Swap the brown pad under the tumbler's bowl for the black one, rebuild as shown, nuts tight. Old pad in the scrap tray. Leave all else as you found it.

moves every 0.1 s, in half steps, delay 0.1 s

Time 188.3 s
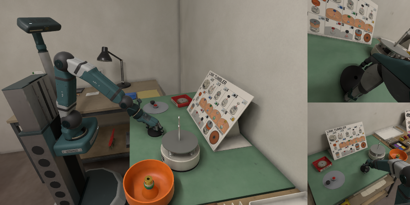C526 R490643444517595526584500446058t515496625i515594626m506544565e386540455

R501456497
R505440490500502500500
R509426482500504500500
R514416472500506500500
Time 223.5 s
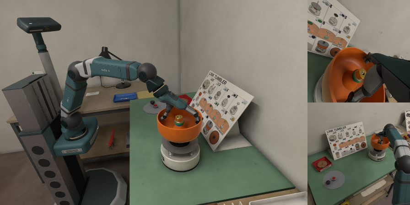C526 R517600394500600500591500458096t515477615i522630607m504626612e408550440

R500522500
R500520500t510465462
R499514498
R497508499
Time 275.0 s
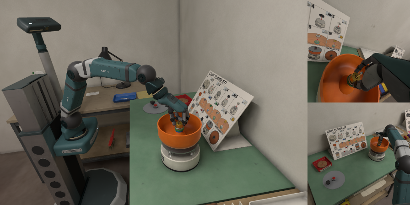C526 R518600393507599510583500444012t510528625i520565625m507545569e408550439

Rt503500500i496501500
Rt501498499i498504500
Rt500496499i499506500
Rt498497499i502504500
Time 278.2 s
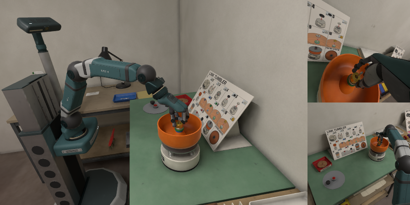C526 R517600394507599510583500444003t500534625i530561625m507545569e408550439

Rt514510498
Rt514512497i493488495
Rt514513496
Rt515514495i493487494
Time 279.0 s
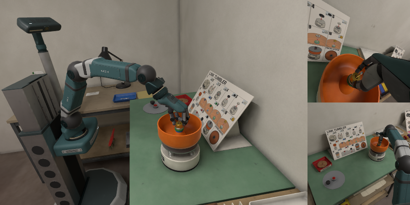C526 R518600393507599510583500444013t513528625i517566625m507545569e408550439

Rt501498499i499504500
Rt500496499i500505500
Rt496497500i503503500
Rt490500500i509500500
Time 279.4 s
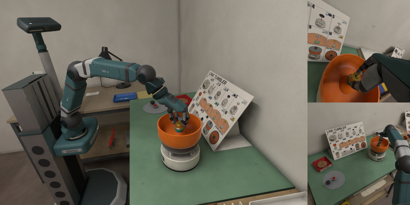C526 R517600393507599510583500444018t515525624i515570625m507545569e408550439

Rt485505500i514496500
Rt485508500i514493500
Rt492509500i508492500
Rt502512500i500489499
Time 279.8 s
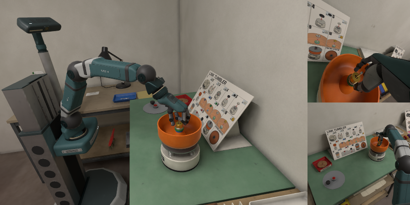C526 R517600393507599510583500444012t499529624i530566625m507545569e408550439

Rt511516498i493485496
Rt513516497i492484495
Rt514510499i493488496
Rt514510499
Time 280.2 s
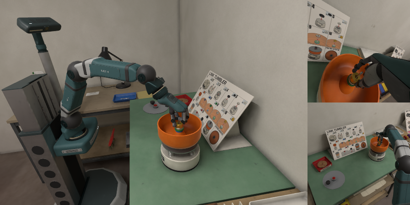C526 R517600393507599510583500444003t500535624i530561625m507545569e408550439

Rt514510498i492488495
Rt514512496
Rt515513495i492487494
Rt515515495
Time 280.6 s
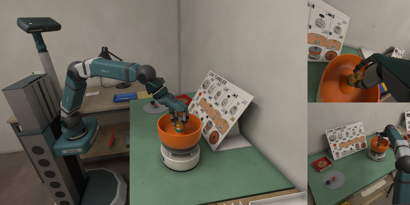C526 R518600393507599510583500444009t504531625i525563625m507545569e408550439

Rt514516495i494486495
Rt513518495
hold
Rt504514495i500488496
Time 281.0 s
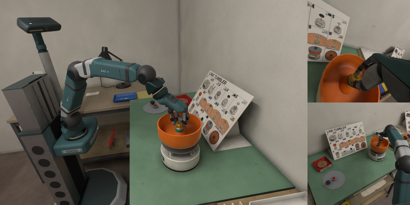C526 R517600393507599510583500444013t514528625i517566625m507545569e408550439

Rt501503498i499498499
Rt500496499i499505500
Ri499505500
hold
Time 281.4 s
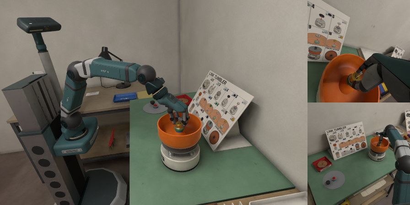C526 R517600393507599510583500444017t514525624i515569625m507545569e408550439

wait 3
Rm500500502
Rt500499500m500499504
hold
Rt500504500i500497500m500499503
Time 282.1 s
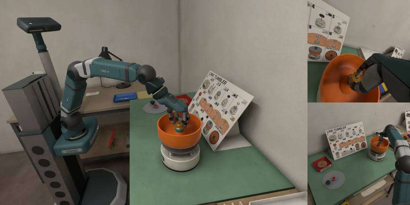C526 R517600393507599510583500444020t514523624i515572625m507544573e408550439

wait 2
Rt500503500i500497500
Rt500498500
Rt501500500i500501500
Rt501506499i501496499m500500499
Rt501512498i501490498m500500497
Rt502516496i502486497
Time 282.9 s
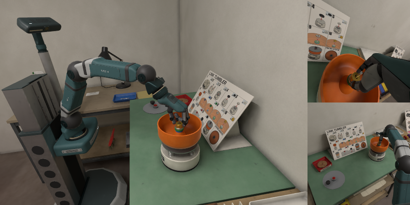C526 R517600393507599510583500444013t515527624i515568625m507543573e408550439

Rm500500497
Rt502515496i502486496m500500497
Rm500500497
Rm500500497
Rm500500497
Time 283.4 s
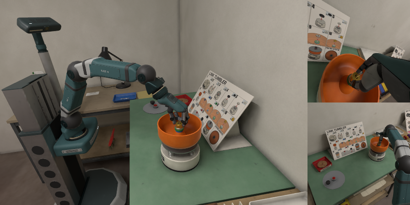C526 R517600393507599510583500444012t515528624i516567625m507543568e408550439

hold
Rm500500497
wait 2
Rm500501498
hold
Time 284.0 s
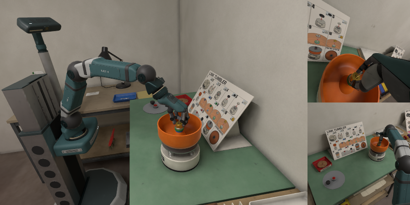C526 R517600393507599510583500444013t515528624i516567625m507544563e408550439

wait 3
Rt501510497i501490497m500500501
Rt500497500i500503500m500500502
Rt499495500i502505500m500500503
Rt493497500i507503500m500500503
Rt487502500i513498500
Rt484507500i515493500m500500502
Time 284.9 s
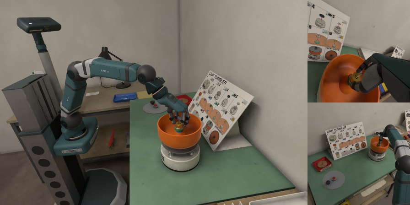C526 R517600393507599510583500444019t511524624i520571625m507544566e408550439

Rt489509500i511492500
Rt498511500i502490499m500500502
Rt507514499i494487497
Rt513516498i491484495
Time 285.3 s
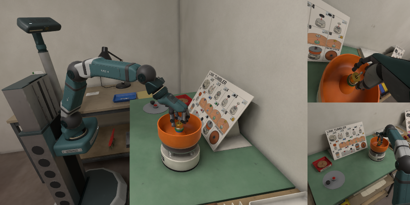C526 R517600393507599510583500444004t499534624i532561625m507544568e408550439

Rt515510499i493488496
Ri493489496m500500501
Rt514510498
Rt514511497i492488495
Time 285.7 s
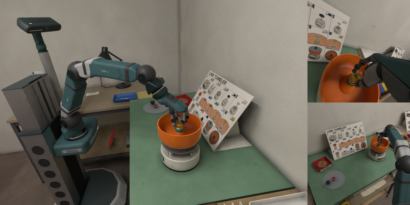C526 R517600393507599510583500444005t502533625i529561625m507544569e408550439

Rt514513496i492488495
Rt515514495i492487494
Rt515516494i494486494
Ri495485495
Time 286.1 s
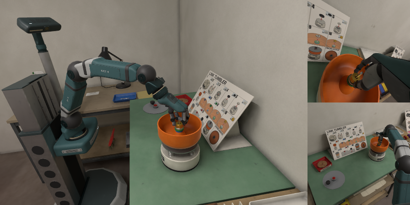C526 R518600393507599510583500444011t508529625i521565625m507544569e408550439

Rt512519494
Rt506500499i497502500
Rt504497499i499504500
Rt501496499i499505500
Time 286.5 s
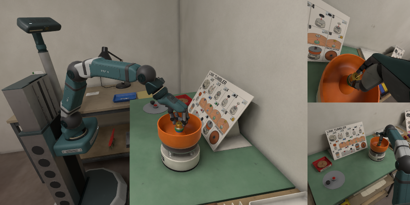C526 R517600393507599510583500444015t515526625i515568625m507544569e408550439

Rt496497500i503503500
Rt488501500i510500500
Rt483506500i516495500
Rt484509500i515492500
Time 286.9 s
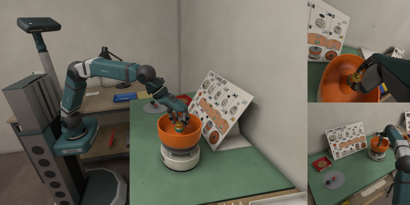C526 R517600393507599510583500444019t509524624i521571625m507544569e408550439

Rt493510500i508491499
Rt504513500i498488498
Rt512516498i492484496
Rt515510499
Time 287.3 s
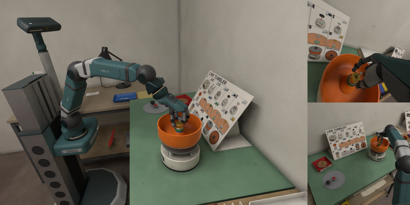C526 R517600393507599510583500444003t499535625i531560624m507544569e408550439

Ri493489496
Rt514510498i493489495
Rt514511497i492489495
Rt515512497i492488495
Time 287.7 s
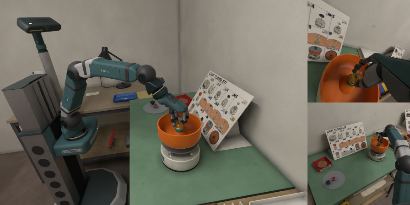C526 R517600393507599510583500444005t502533624i528561625m507544569e408550439

Rt516513496i492488495
Rt516514495i493487494
Rt516515495i494486495
Rt515517495
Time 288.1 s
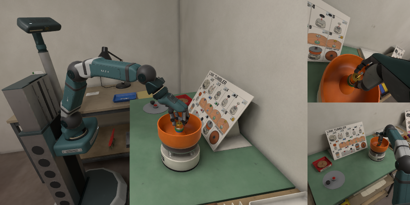C526 R518600394507599510583500444010t506530624i520565625m507544569e408550439

Rt509499500i495502500
Rt508497500i497504500
Rt507495500i498505500
Rt501497500i501503500
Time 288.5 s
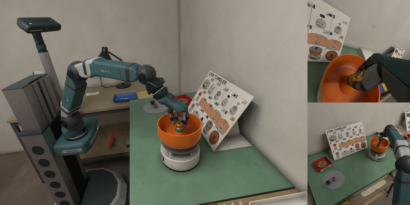C526 R518600394507599510583500444016t515526624i515569625m507544569e408550439

Rt492499500i508501500
Rt484504500i514497500
Rt483508500i516493500
Rt489509500i511491500
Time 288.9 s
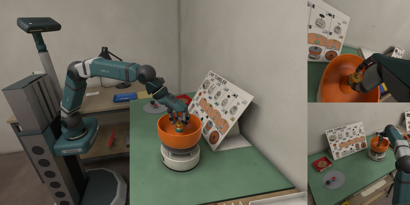C526 R517600393507599510583500444017t505525625i525570625m507544569e408550439

Rt500512499i502489498
Rt509515498i493485496
Rt513516498i491484495
Rt514510499i492489496
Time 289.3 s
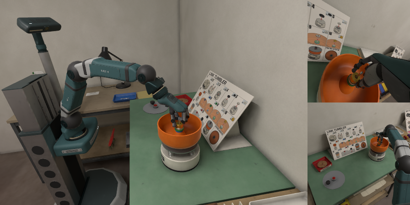C526 R517600393507599510583500444002t500535624i531560624m507544569e408550439

hold
Rt515510498i493489495
Rt516511497i493489495
Rt516511496i492488495
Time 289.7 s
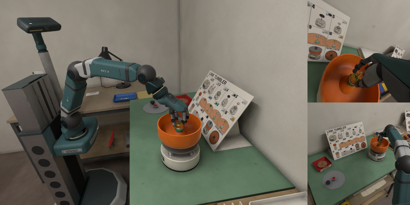C526 R517600394507599510583500444004t501534624i528561625m507544569e408550439

Rt517512496i492488495
Rt518514496i493487495
Rt518515496i495486495
Rt517516495
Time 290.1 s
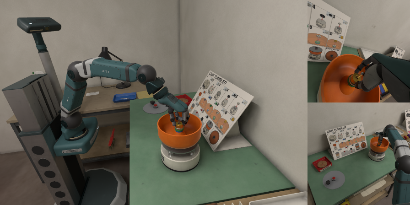C526 R518600394507599510583500444010t504530624i519565625m507544569e408550440

Rt512497500i496503500
Rt511495500i497506500
Rt508495501i498506500
Rt497497500i505503499
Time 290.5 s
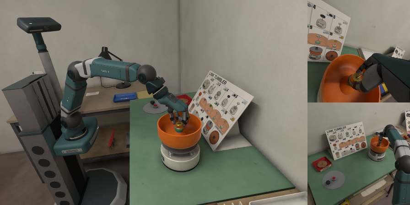C526 R518600394507599510583500444017t515526624i515570625m507544569e408550439

Rt488501500i512498500
Rt483507500i516494500
Rt485509500i514492500
Rt494511500i505490499
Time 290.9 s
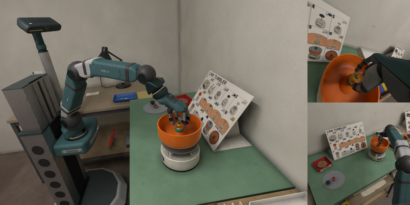C526 R517600393507599510583500444014t502527625i529568625m507544569e408550439

Rt506514499i496487497
Rt513516498i491484496
Rt515510499i493488496
Ri493489496
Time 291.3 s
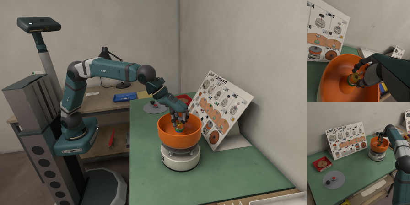C526 R517600393507599510583500444002t500536624i530560625m507544569e408550439

Rt515509498
Rt515510497i492489495
Rt517511497
Rt518512496i492489494
